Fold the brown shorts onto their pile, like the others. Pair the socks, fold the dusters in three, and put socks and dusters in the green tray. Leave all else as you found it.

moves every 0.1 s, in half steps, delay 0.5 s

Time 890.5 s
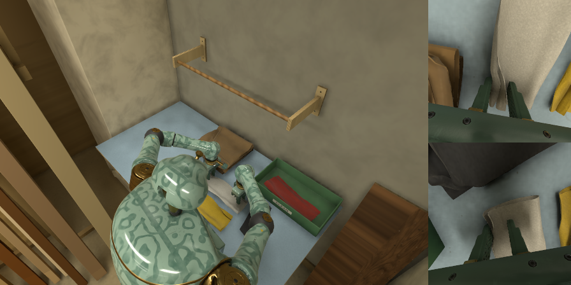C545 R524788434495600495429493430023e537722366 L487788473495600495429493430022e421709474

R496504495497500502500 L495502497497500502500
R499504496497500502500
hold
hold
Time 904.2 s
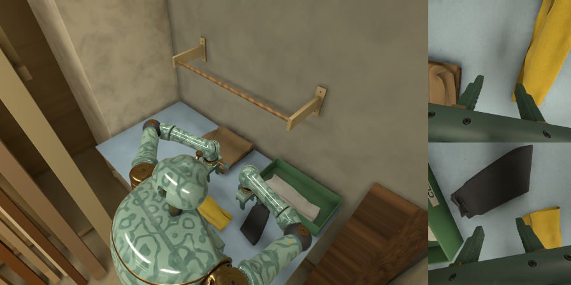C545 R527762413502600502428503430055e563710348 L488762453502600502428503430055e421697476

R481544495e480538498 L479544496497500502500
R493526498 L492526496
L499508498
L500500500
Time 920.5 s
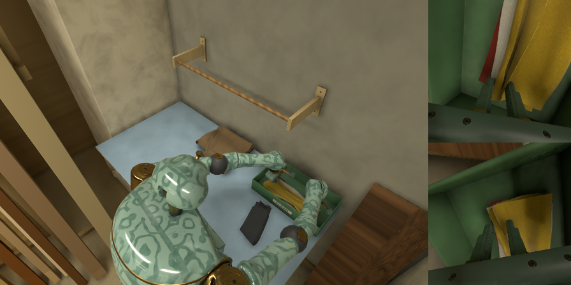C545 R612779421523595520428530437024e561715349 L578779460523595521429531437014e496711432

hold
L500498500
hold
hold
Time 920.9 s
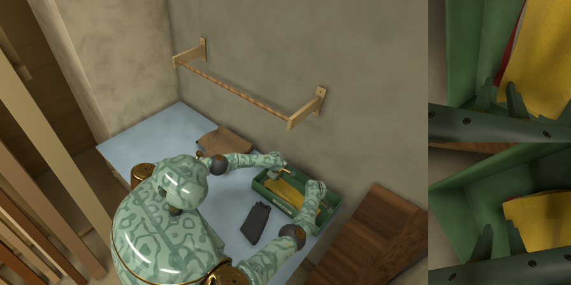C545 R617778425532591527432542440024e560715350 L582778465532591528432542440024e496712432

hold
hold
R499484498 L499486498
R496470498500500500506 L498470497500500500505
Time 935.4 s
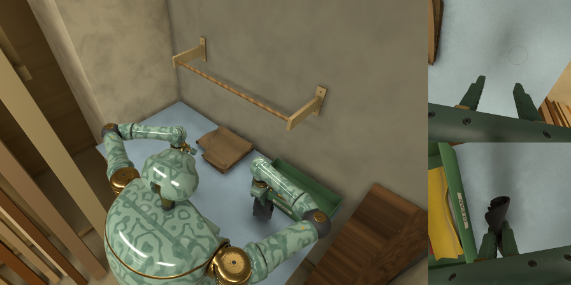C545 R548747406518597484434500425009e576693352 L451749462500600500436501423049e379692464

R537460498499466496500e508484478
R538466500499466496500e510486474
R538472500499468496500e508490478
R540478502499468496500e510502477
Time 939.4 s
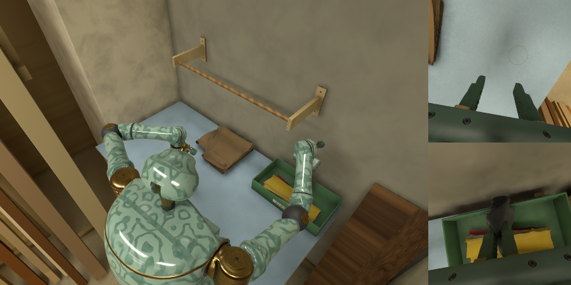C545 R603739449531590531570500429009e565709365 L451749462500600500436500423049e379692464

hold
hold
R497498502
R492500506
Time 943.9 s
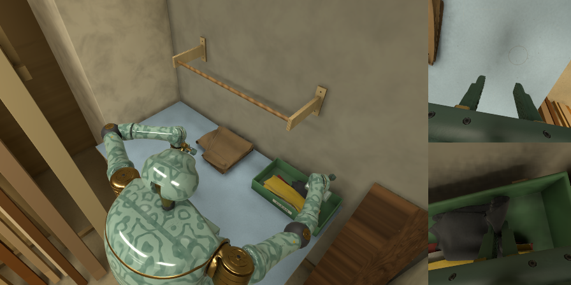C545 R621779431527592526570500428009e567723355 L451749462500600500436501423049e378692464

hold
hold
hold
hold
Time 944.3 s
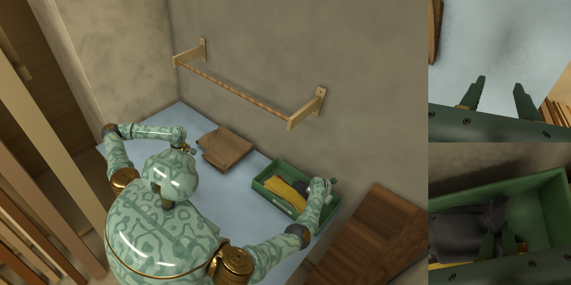C545 R622781430527592526570500428009e567723355 L451749462500600500436501423049e378692464

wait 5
R503498498498500501510
R508498494498500501517
R511500491500498500500
R516500488
R516500485
R516498485
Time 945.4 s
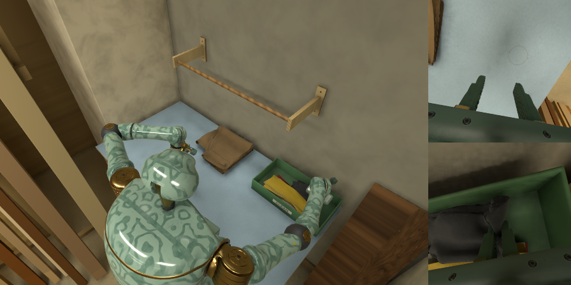C545 R622781430527593526570500428009e567723355 L451749462500600500436501423049e379692464

R514498486
R516496488
R511496488
R508496491
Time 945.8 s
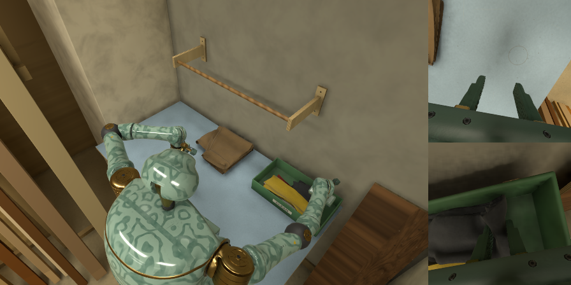C545 R625781428527593526570500428026e567722355 L451749462500600500436501423049e379692464

hold
hold
hold
hold
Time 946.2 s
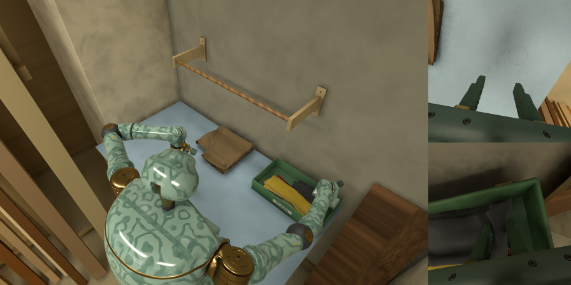C545 R628781425527593526570500429026e568721354 L451749462500600500436501423049e379692464

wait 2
R498486497
R496474495500500500503
R495462494
R489454496501500502504
R486450496
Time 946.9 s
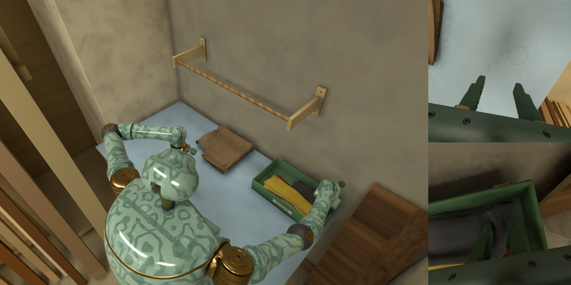C545 R629780424527593526570500429026e569721354 L451749462500600500436501423049e379692464

R482450497500500500504
R479452499
R473454501500500500503
R468456502
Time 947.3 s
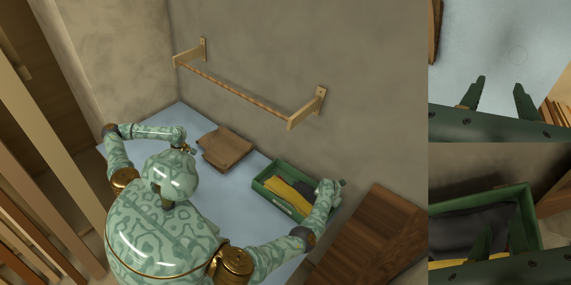C545 R628776424527593526570500429029e570721351 L451749462500600500436500423049e379692464

R465458505
R470466504
R477476503
R488488502
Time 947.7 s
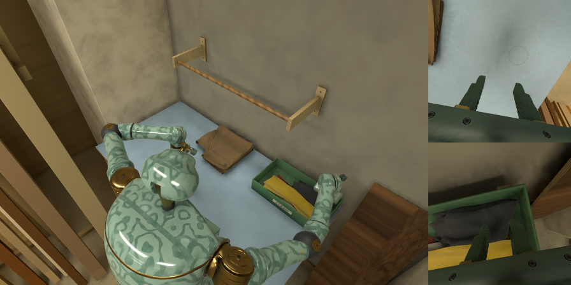C545 R624764423527593526570500429038e573721345 L451749462500600500436500423049e379692464

R496496501498500501503
hold
hold
hold
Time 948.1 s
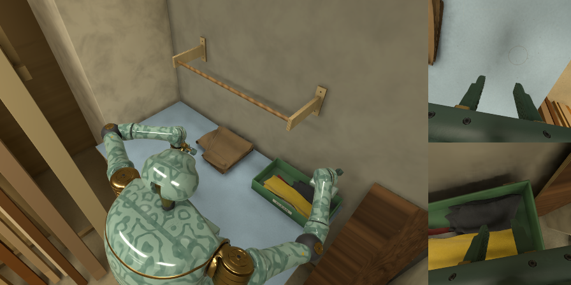C545 R618757424527592527570500429038e574721344 L451749462500600500436500423049e379692464

hold
R484486487500504503500
R464474475498508504505
R446462458497510505500e516494459
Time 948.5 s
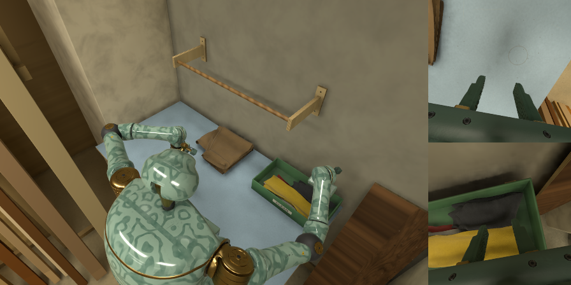C545 R616755424527593526570500429041e574720344 L451749462500600500436500423049e379692464

R433456448493512508503
R427460443492514509500
R425470442492514509500
R426480439493516511500
R424486437494518512500
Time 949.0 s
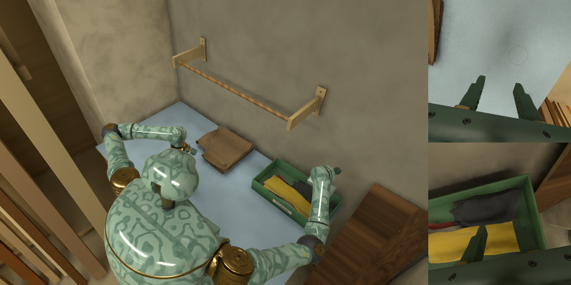C545 R613753421526593525568500427046e575721342 L451749462500600500436500423049e379692464

R424490437494518512500
R423492436493520513500
R422494434493520513500
R422494431494520512500
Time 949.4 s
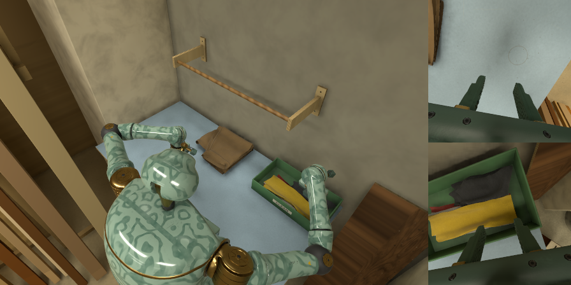C545 R596744408523596518560500420049e579717329 L451749462500600500436500423049e379692464

R422496431494520512500
R421496430493520513500
R421496430493520513500
R422498431494518512500
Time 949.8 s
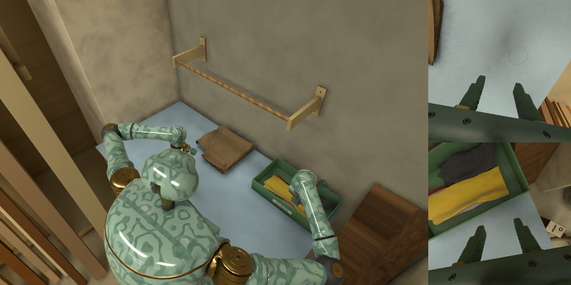C545 R583743397519598512549501413049e582712321 L451749462500600500436500423049e379692464

R435500442496514511500
R452500456496512508500
R473500476
R491498492497502502500
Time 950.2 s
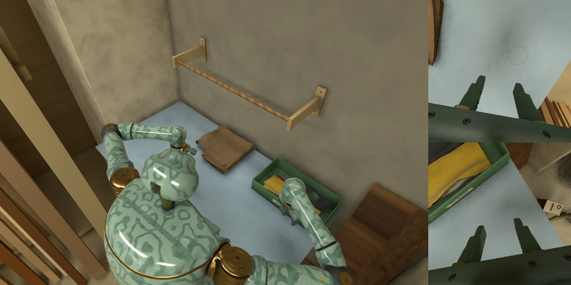C545 R567742382512599506536501407049e583705312 L451749462500600500436500423049e379692464

hold
R500500500
hold
hold
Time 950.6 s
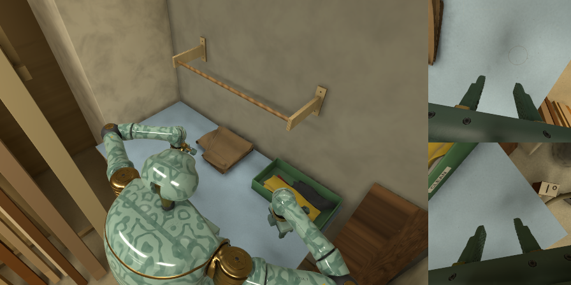C545 R553742369506600502525501403049e583701305 L451749462500600500436501423049e379692464

hold
hold
hold
hold
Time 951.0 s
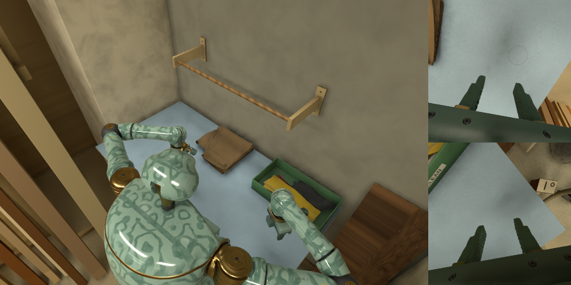C545 R553742369505600501525500403049e583701305 L451749462500600500436501423049e379692464

hold
hold
hold
hold
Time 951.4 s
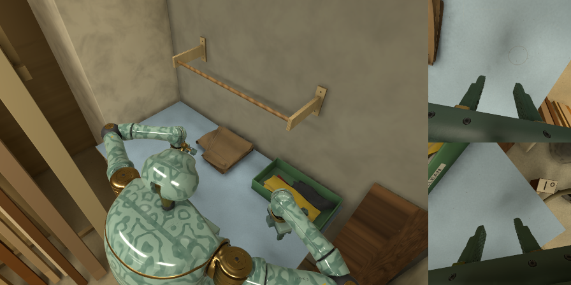C545 R553742369505600501525500403049e583701305 L451749462500600500436501423049e379692464

hold
hold
hold
hold
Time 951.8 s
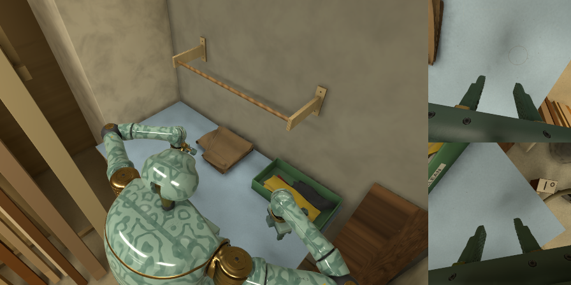C545 R553742369505600501525500403049e583701305 L451749462500600500436501423049e379692464

done
